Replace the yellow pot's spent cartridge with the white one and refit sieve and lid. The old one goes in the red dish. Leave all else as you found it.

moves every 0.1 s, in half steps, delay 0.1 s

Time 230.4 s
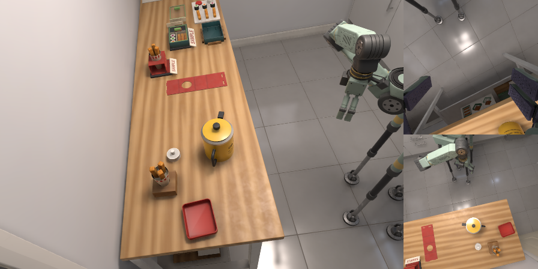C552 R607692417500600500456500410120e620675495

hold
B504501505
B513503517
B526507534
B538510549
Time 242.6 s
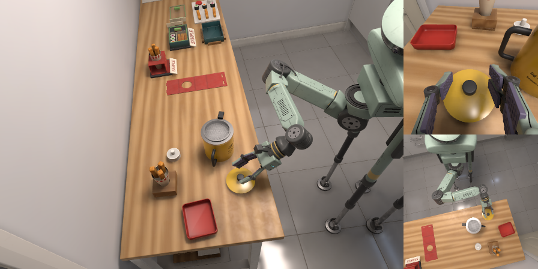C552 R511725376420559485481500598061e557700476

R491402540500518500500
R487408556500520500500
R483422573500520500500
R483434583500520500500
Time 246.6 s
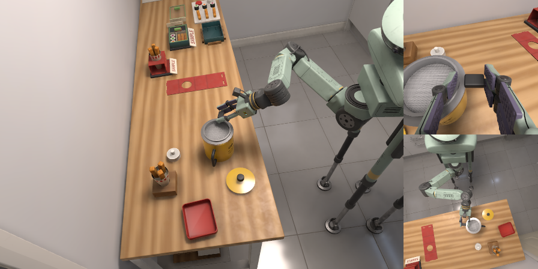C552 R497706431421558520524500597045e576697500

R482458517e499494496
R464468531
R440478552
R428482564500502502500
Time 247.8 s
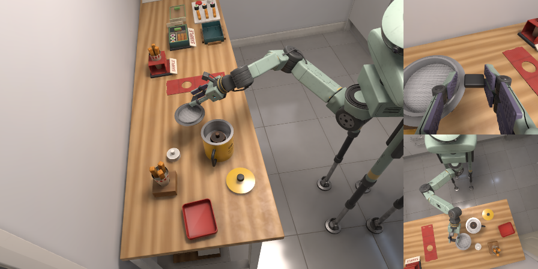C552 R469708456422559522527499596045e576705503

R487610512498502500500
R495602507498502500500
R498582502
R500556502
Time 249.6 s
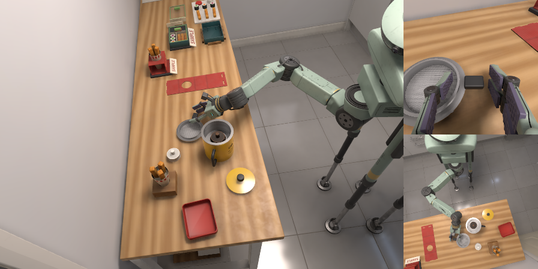C552 R466733459423559523528500596061e576720507

R512406480499496490500
R518406469498494488500
R525416458496494486500
R531430447496494486500
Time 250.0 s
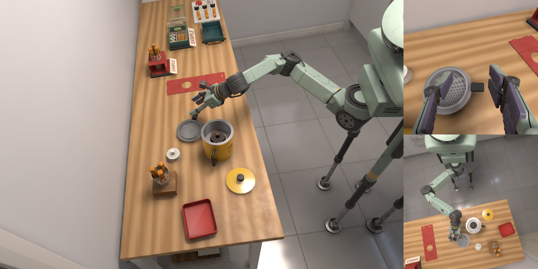C552 R469715454426565519524499597061e574709503

R538440434498494486500
R546452423498494486500
R551462417496494486500
R555474412496494486500
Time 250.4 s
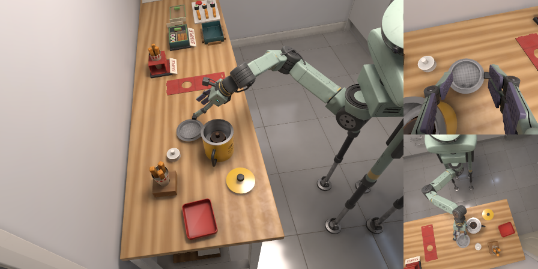C552 R477703440433572515520499598061e571699495

R556480408498494484500
R555486410498494484500
R550490417496494486500
R540498434496494488500e481492464
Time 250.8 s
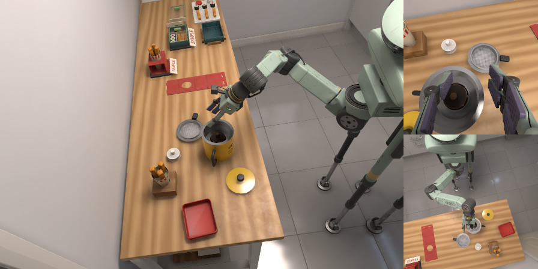C552 R489699421440579510516500599061e567692486

R526506456499496492500e485500476
R513506478
hold
hold
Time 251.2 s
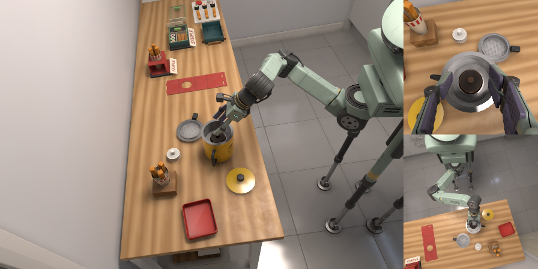C552 R494700413443582508514500599061e564691481

hold
R490510501500500500470
R484520504
R486540504
R494552503
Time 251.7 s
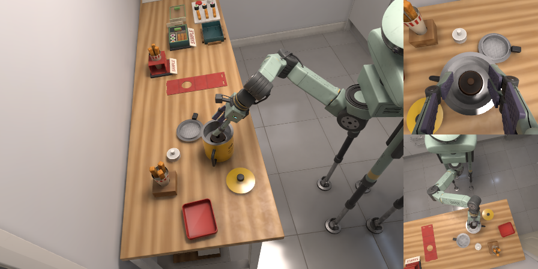C552 R492702413443582508514500599056e563692481

R498554500
R500544500
R500526500
hold
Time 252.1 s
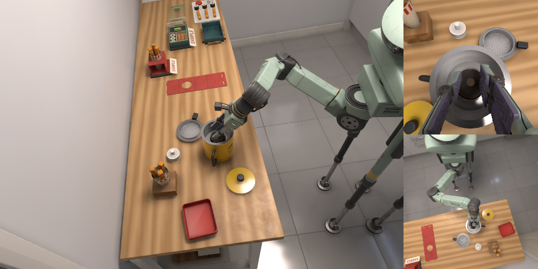C552 R491712414443582508514499599031e563697484

hold
hold
R500500500498500500469
hold
hold
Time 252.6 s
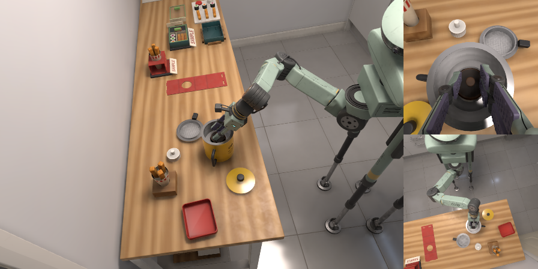C552 R491713414443582508514500599030e563697484

hold
hold
hold
hold
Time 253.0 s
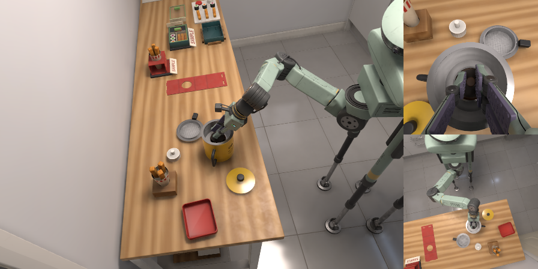C552 R491713414443582508514500599015e563697484

hold
hold
hold
R500470500
R500438498
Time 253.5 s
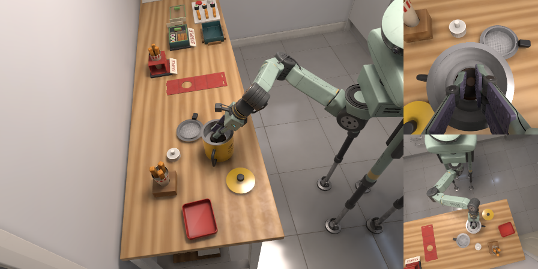C552 R491713414443582508514500599014e563697484

R499412494500496500500
R498406488502494500500
R493410477500492500500e496460456
R491428465500490500500
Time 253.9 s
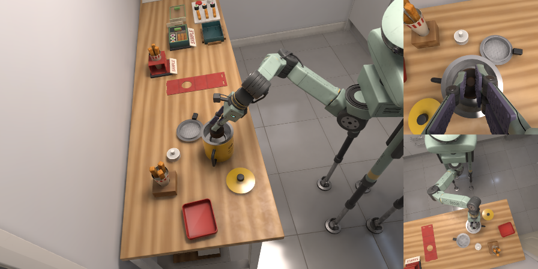C552 R491697413443582507512500599014e564689479

R486450451500492502500
R482468438500492502500
R478488424500490502500
R477506414500490502500
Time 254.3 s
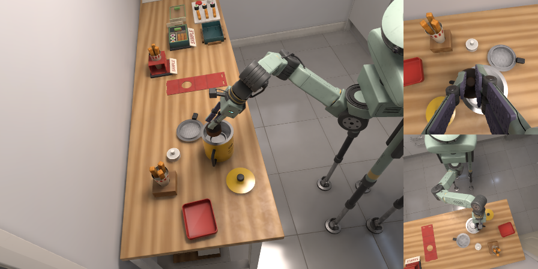C552 R488686403443582503506500600014e561683468

R474526409500490502500
R473542401500488500500
R473554401498486500500
R473558403498486500500e472534439
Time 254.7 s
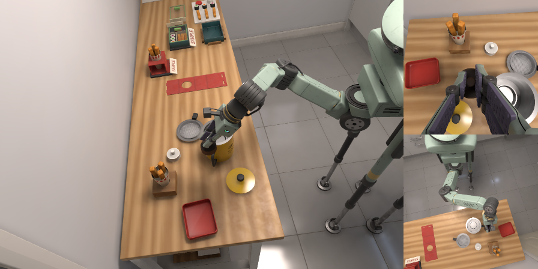C552 R483690385443582499498500600014e556684454

R473560405498486500500e473536437
R473564403500486502500e477536434
R473566401500486502500
R475562404498488502500
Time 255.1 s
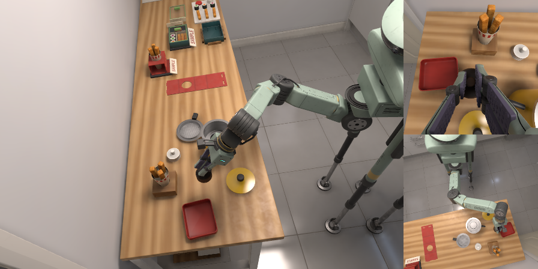C552 R477703364444582493488500599014e551691440

R475562406498488500500
R476560410498486500500
R478552424500488500500
R482538444500492502500
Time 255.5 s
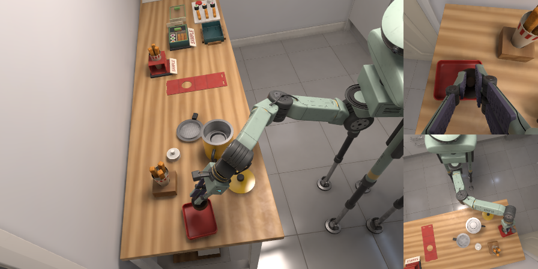C552 R472715345445582488479500598014e549697425

R492518469
hold
hold
hold
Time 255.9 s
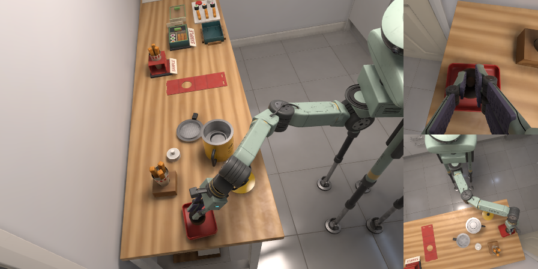C552 R470720337444582486476500597014e549700418

hold
hold
R501510506
R503522510
R501536510
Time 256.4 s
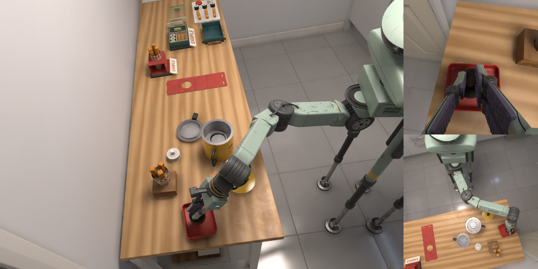C552 R470721337444582486476500597014e549700419

R503540504
R500536500
R502526498
R500516500
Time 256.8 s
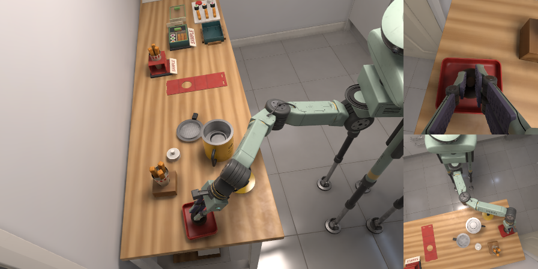C552 R470728339444582486476500597014e547704423

hold
hold
hold
R500500500500500500516
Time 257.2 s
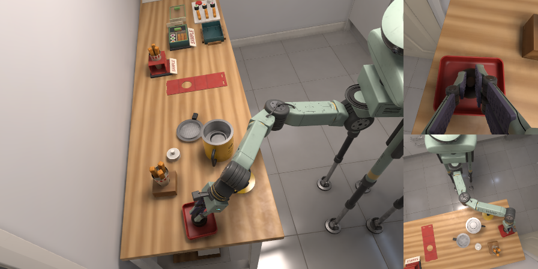C552 R470730339444582486476500597014e547705423

hold
hold
hold
hold
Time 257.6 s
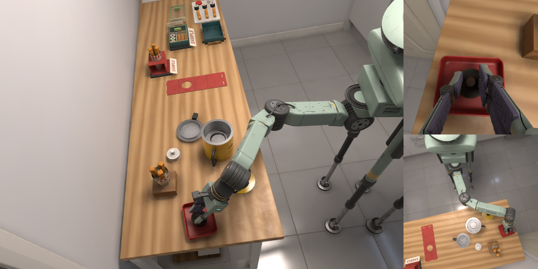C552 R470730339444582486476500597031e547705423

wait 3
R501476504
R502454514
R503438538
R502440564
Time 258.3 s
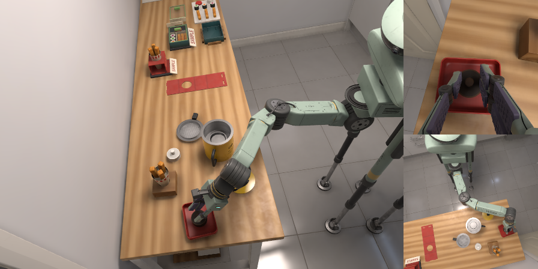C552 R471726340444582486476500597031e547702423

R506444588
R507450600
R504456606
R496460609e507494582
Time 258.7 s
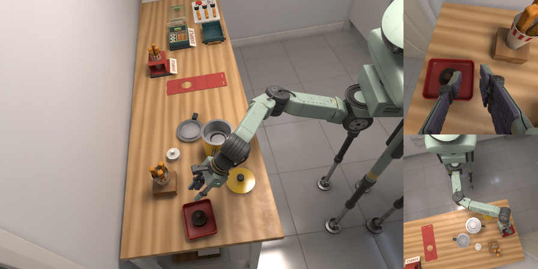C552 R472714356444582486476500597031e548697437

R486460609
R474460606
R459458600
R446458596
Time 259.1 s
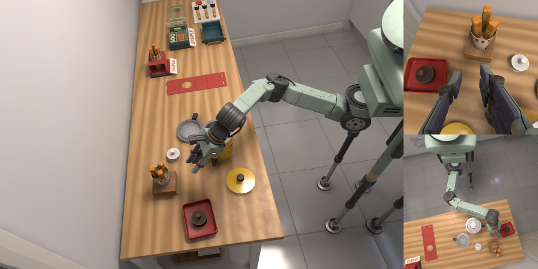C552 R469706378444582486476500597031e550695453

R437462587
R432470580
R434486565
R439506558
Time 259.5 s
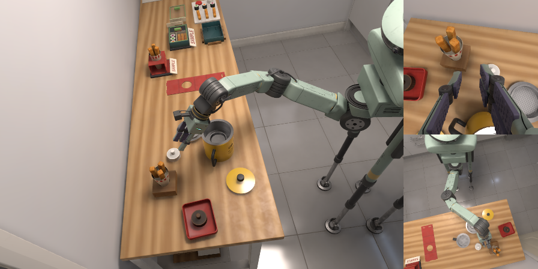C552 R457698396445582486475501597031e552693454

R451530545
R459554538
R469578528
R481590521
